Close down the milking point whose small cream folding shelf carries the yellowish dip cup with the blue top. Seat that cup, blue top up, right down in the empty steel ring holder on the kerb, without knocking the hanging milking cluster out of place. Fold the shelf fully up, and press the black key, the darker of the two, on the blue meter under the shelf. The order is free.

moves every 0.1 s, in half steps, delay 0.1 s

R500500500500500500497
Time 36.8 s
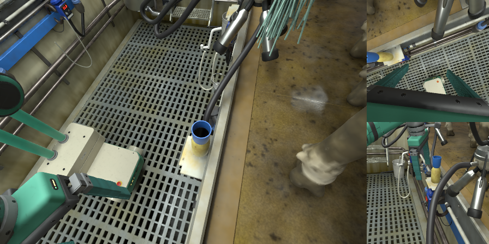C561 R451594243519598500429513431128e350552215

R510506512496496497500
R523516531493490493495
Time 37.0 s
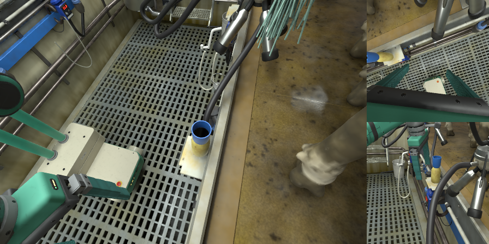C561 R451594244519598499429513430125e349552215

R539528554488486486500e527508497
R553536570483480481495e539508497
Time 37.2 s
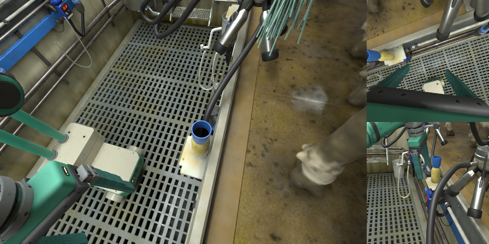C561 R454597248523597497433513427120e352553214

R563540582480476478500e553510497
R564542587480476476494e565510499
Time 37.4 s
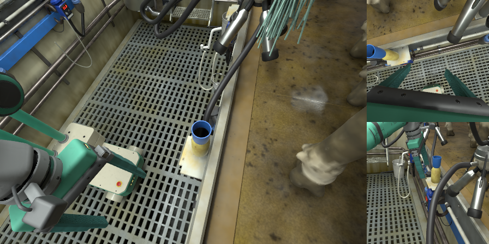C561 R461601256531595492441512420115e356554214

R565542591480478474500e573508503
R565542591482478474496e584508507
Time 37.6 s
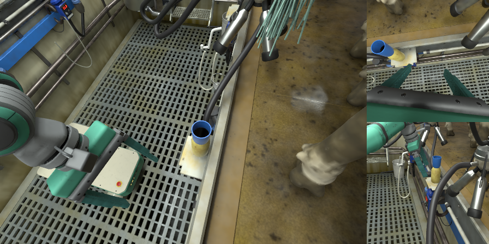C561 R468606266540591488449511415109e363555214

R563538592482480476500
R563536592480482474500
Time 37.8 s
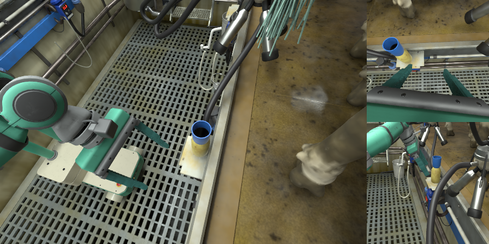C561 R475610276549586485457509410105e373555215

R561534592480484474500
R556530587482486476500
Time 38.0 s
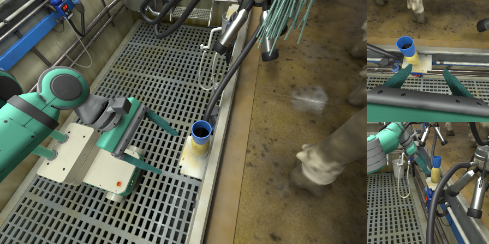C561 R482614287559579482464505407105e385556217

R546524573485488481500
R533516553490492486500
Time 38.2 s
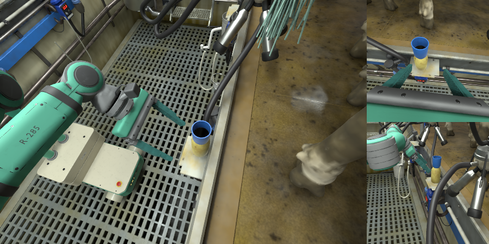C561 R488618296566572480469502405105e398557222

R519508530495496491500
R508504512
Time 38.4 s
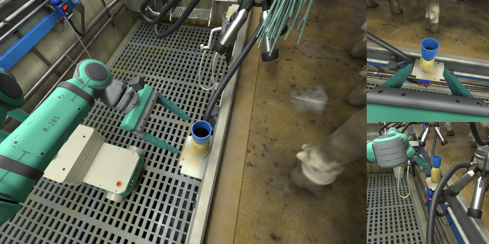C561 R491619301570569479471500404105e407558225

hold
R500500500500500500500
